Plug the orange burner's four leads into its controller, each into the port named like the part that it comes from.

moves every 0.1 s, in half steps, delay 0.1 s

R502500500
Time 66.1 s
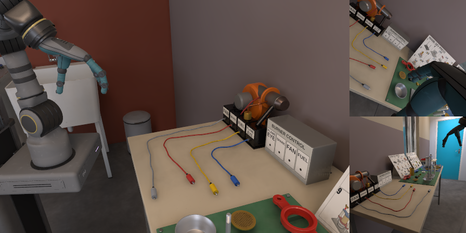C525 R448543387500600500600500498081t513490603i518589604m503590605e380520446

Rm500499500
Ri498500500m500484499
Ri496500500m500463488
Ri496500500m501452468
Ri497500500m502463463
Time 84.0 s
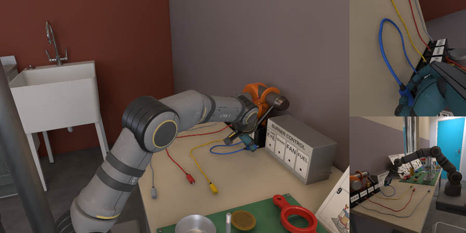C525 R560619438546589504479506598005t514526590i515549592m506538553e490556360

R541504507
R528502506
hold
hold
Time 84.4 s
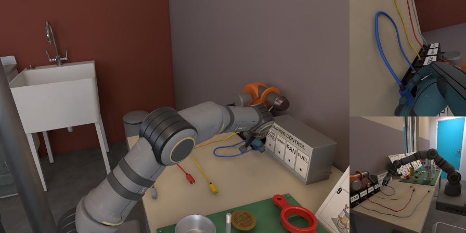C525 R565620440546588513473500596005t514526590i515549592m506538553e495560359

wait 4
R500498500
hold
hold
hold
R506498501499498506500
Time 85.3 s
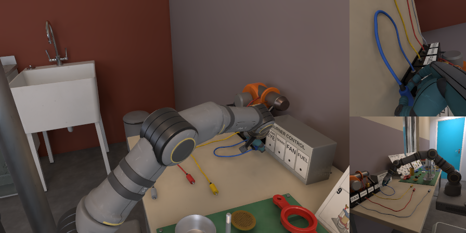C525 R565620440546588513473500596005t514526590i515549592m506538553e495560359

R511498502498498511500
R517498502497498513500
R517498502495500514500
R517498502
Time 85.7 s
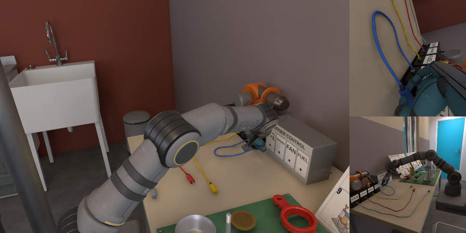C525 R567620440542590512472500596005t514526590i515549592m506538553e498564361

R517498502
R517500502500500502500
R515498501
R510498500
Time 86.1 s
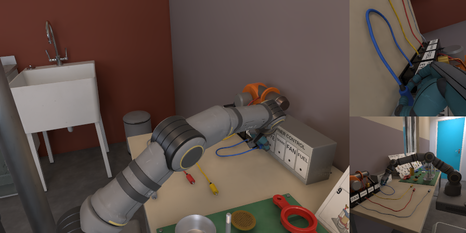C525 R569620441538592511472500596005t515526590i515549592m506538553e500567363

hold
hold
hold
hold
hold
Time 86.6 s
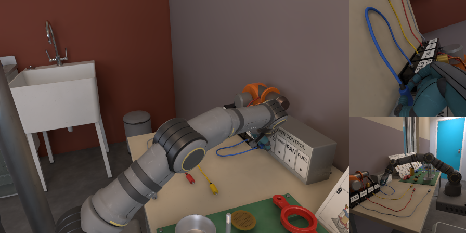C525 R570620441538592511472500596005t515526590i515549592m506538553e500568364

R506500499
Rt501514493i503487491m500500501
R508500498t503521488i505481485
Rt502523486i505479484
Rt502524485i505478483
Rm500500499
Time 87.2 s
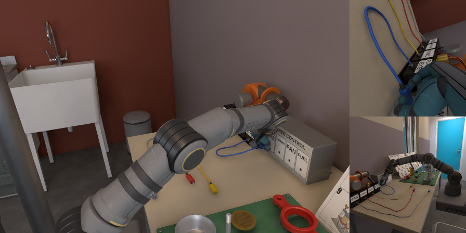C525 R570620441538592511472500596005t516526590i515549592m505538554e501568364

hold
hold
hold
R507500496500498500500
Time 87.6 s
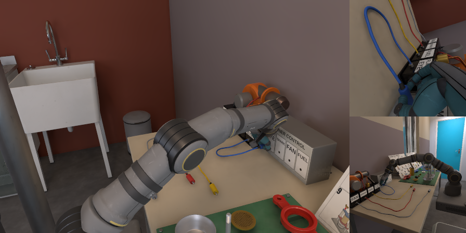C525 R570620441538592511472500596005t516527591i516549592m506538553e501568364

R511500495500496500500
R517500494
R519500495
R523500494
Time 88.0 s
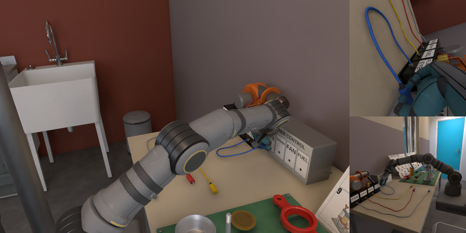C525 R571620441537592512470500595004t516527590i516550592m506538553e502570364

R525500494
R521500495
R515500494
R509500496
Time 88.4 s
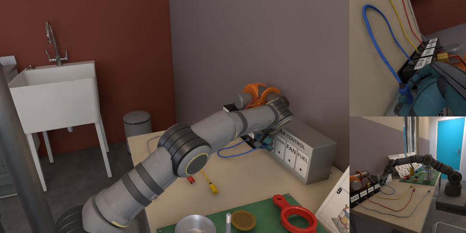C525 R572620441537592512469500595004t516527590i516550592m506538553e502571365

R505500495
R501498496
R497498497
R495498497
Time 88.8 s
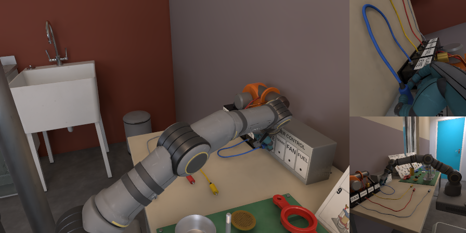C525 R572620441538592512470500595004t516527590i516550592m506538553e502570364

hold
Ri505477481
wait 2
Rt501515492i503484490
Rt500503499i500497499
Rt500499500i500501500
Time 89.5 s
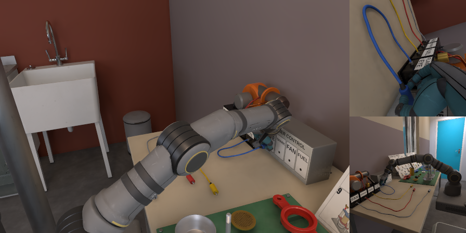C525 R571620441538592512470500595004t515527590i515550593m506538553e502570364

Rt500498500i500502500
Rt500498500i500502500
Rt500497500i500502500
Rt500494500i499506499m500499503
Rt500497500i499505499m500500505
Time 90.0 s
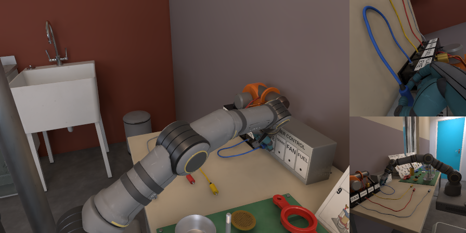C525 R571620441538592512470500595009t514524591i515553593m506538553e501569364

Rt500499500i499503499m500500505
Rm500500505
R497494497t500501500m500500504
R488478495t500501500m500499504
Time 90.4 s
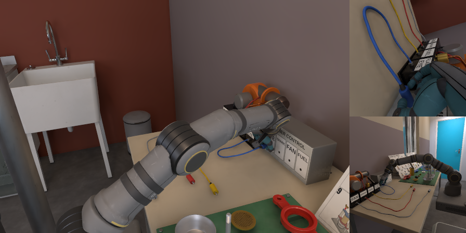C525 R571620441538592512470500595013t514522591i514557592m506537559e501569364

R477464491496504499500t500498500i500502500
R466456485490512500500
R454460480478526501500
R444470472466540502500
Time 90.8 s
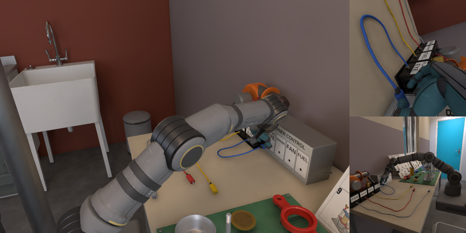C525 R567615439539592508474503596015t514520591i514559592m506536562e496562363

R437480468457552502500
R436486466451560501500
R438490465451564501500
R441492467449564502500
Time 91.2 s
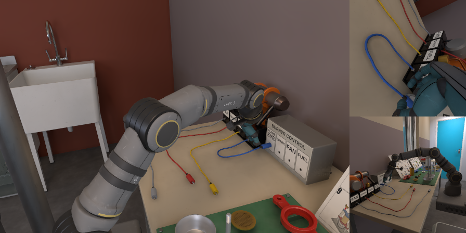C525 R557611433535590475501526597015t514520591i514559592m506536562e484555368

R443492466451564499500
R442494464456564498500
R439494461471564490500
R437496457492564481500
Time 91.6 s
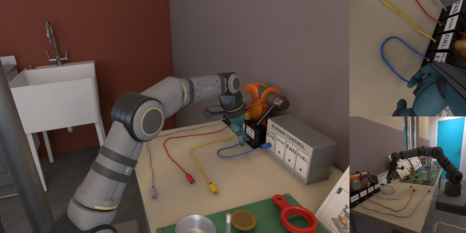C525 R547610427520579443534549580015t514520591i514559592m506536562e477555375

R432494454510564471500
R431496451520564462500
R426496450525564459500
R424498448525564459500
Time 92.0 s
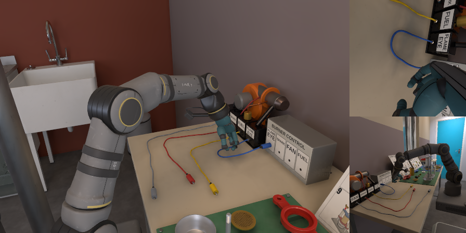C525 R534609418511580442572534560015t514520591i514559592m506536562e465546367

R425498450526562461500
R431498453524560463500
R441498458521552466500
R458498469516540474500
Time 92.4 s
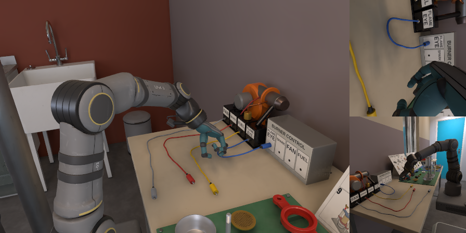C525 R523609411510586449592511538015t514520591i514559592m506536562e457542357

R473498480510526483500
hold
R495498497501506498500
R500500498
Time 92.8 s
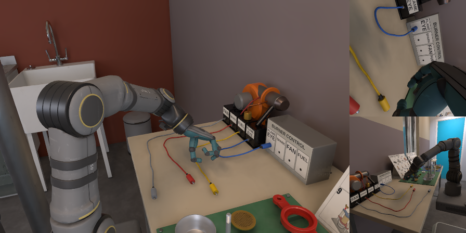C525 R518609408512588453597500524015t514520591i514559592m506536562e456541354

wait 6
R502500500
hold
hold
R506516490
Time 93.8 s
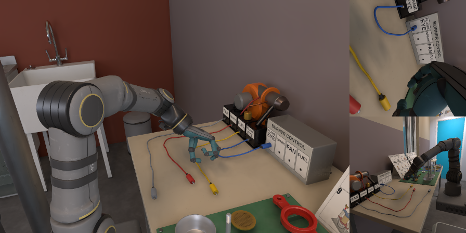C525 R518609408512588453597500524015t514520591i514559592m506536562e456541354

R512534481500500502500
R519558469
R522572464
R520570464
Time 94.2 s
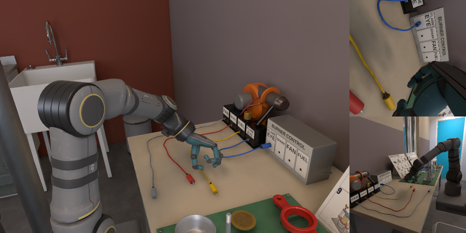C525 R521619404511588453597500524015t514520591i514559592m506536562e456541355

R515558470
R509542477
R506532482
R503520487
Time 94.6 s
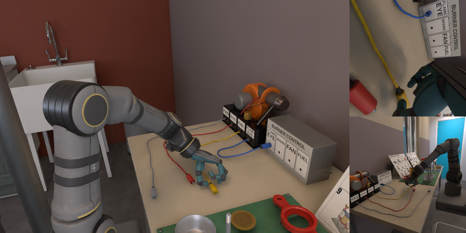C525 R522626400511588453597500524015t514520591i514559592m506536562e457542356

hold
hold
Rt500503500i500497500
Rt500505500i500495500
Ri500495500
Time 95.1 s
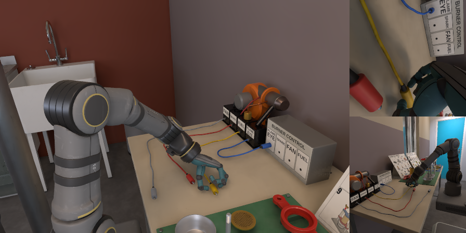C525 R522627399511588453597500524014t514521591i514558592m506536562e457542356

Ri501495500
Ri501495500
Rt500502500i500495500
Rt500502500i500495500
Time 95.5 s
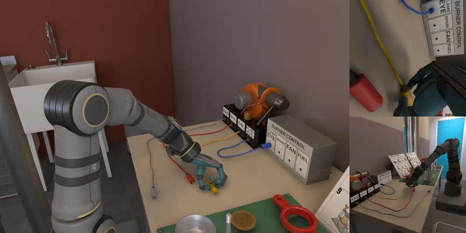C525 R522627399511588453597500524007t514525591i515552592m506536562e457542356

Rt500499499i500498499
Rt501503498i501496497m500500499
Rt501506496i502493495m500500497
Rt501508497
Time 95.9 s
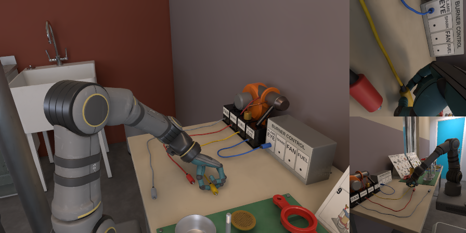C525 R522627399511588453597500524006t515525590i515549591m506536562e457542356

Rt500509497i501492497m500500497
Rm500500497
Rt501508497i501492496
Rm500500497
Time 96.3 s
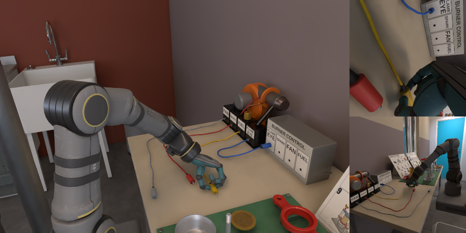C525 R522627399511588453597500524005t514526590i515549592m506536558e457542356

hold
hold
R502484500499496502500m500500498
R502468500496490507500
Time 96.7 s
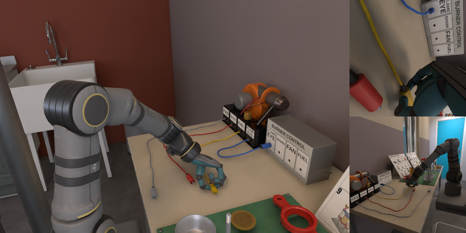C525 R522627399511588453597500524005t515525590i515549592m506536555e457542356

R508454500490472517500
R515454501482456527500
R536460504475444533500m500501499
R552472504473440535500
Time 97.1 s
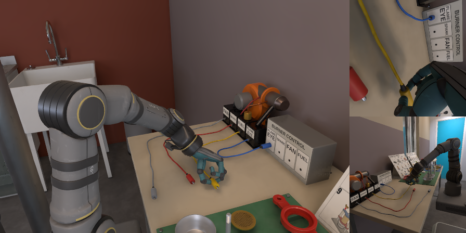C525 R524620399510585449591512539005t515525590i515549592m506536554e457541352

R567480505472438537500
R573486505474438537500
R573490505472438537500
R573494503475438535500
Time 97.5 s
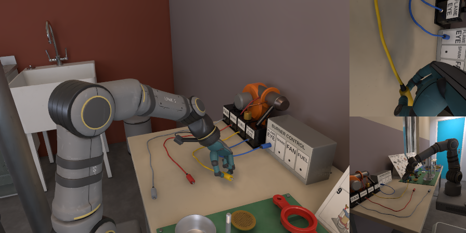C525 R536616400513578438564541565005t515526590i515549592m506537553e462543358

R572496501488436526500
R574498501504436516500
R573498497524436505500
R573500497537438500500
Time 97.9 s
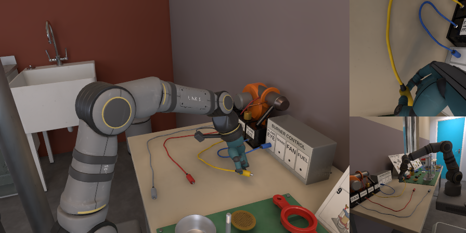C525 R546616401523577441536550579005t515526590i515549592m506537553e469545361

R577502494546440495500
R581506493550440494500
R581510495550440492500
R577512496550440492500e571528471
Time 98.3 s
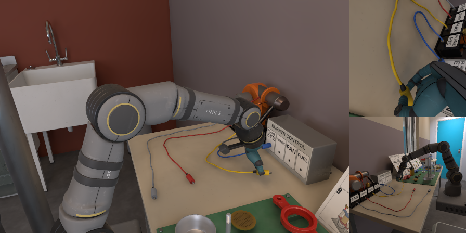C525 R560617402539588472505528596005t515526590i515549592m506537553e477546355

R568512500547446491500
R558512503541454492500
R549510507528470496500
R541506509
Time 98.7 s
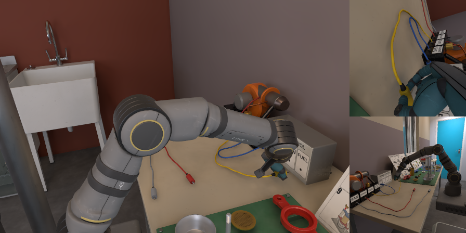C525 R572620403546588510475502597005t515526590i515549591m506537553e488552352

R527504508
R513502503
hold
hold
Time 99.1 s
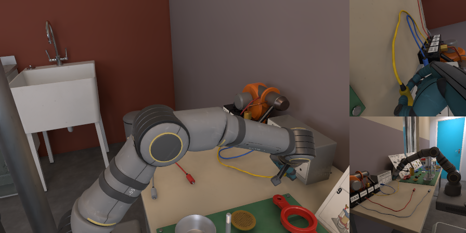C525 R575620404546588513473500596005t515526590i515549591m506537553e492555352

hold
R506498501500496502500
R511496504499492504500
R515496505499488506500
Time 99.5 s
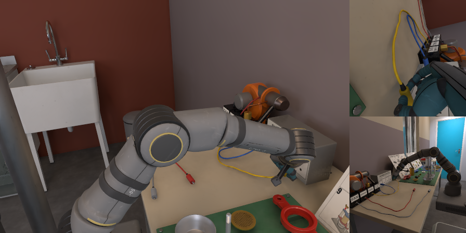C525 R576620404545588513472500596005t515526590i515549591m506537553e493556352

R515496505497488507500
R515498503
R517498502
R517500502
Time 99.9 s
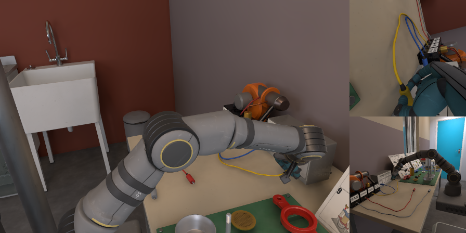C525 R578620405541590515466500594005t515526590i515549591m506537553e497560353

R515498503
hold
Rt498508496
R506500499
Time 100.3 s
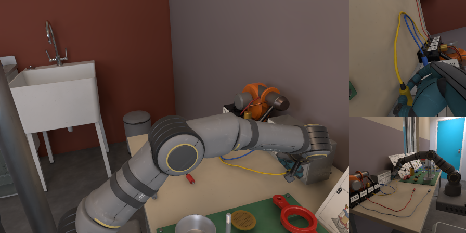C525 R580619406541590515466500594005t516526590i515549591m506537553e498561354

hold
hold
R504500499
Rt499514493i503486492
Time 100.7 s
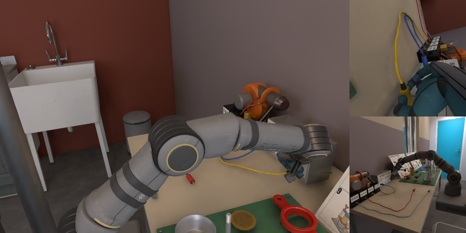C525 R580620406541590515466500594005t516526590i515549591m506537553e498561354

R506500499t500521488i504480486m500500501
Rt501523486i505479484
Rt501524485i505478483m500501500
R506502499
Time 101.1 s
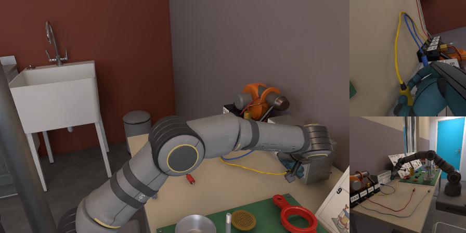C525 R580620406541590515466500594005t516526590i515549592m506537554e499561354

hold
hold
R506500499
hold
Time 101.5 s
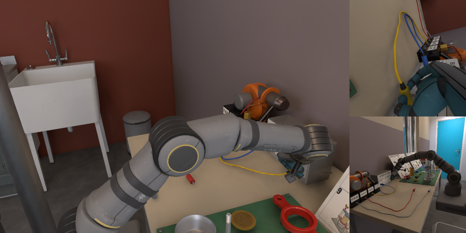C525 R580620406541590515466500594005t516526591i516549592m506538553e499562354

R507500496500498500500
R509500496500496500500
R515502494
R519502495
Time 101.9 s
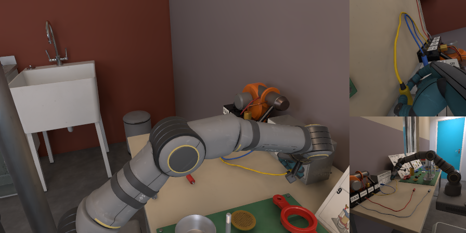C525 R580620405541590515465500594005t516526591i516549592m506538553e499562354

R522502497
R524500496
R521500495
R517500494
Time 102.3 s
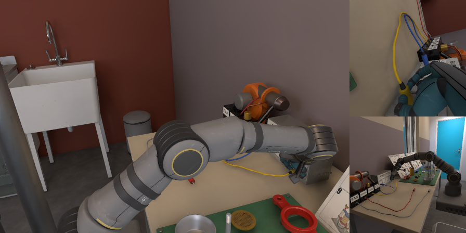C525 R582620406541590516464500593004t517527590i516550592m506538553e501564354

R511500495
R507500496
R501500496
R497498497
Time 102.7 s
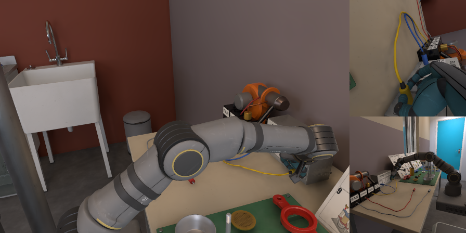C525 R582620406541590516464500593004t517527590i516550592m506538553e501564354

R495498497
hold
Rt502523484
hold
